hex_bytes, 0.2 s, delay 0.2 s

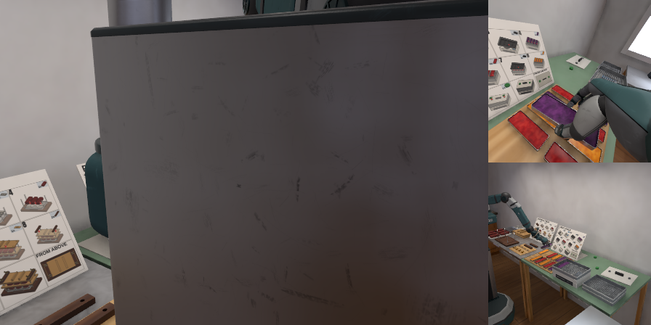R -64 374 973, -41 90 12, 29 0 96, 26, tips 15 18 124, 15 74 125, 6 44 63. Base. Camera 548, 1 26 97, 100 -2 0

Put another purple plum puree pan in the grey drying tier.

800800800800800800E3E800800800800800800800800800B017FC7DA
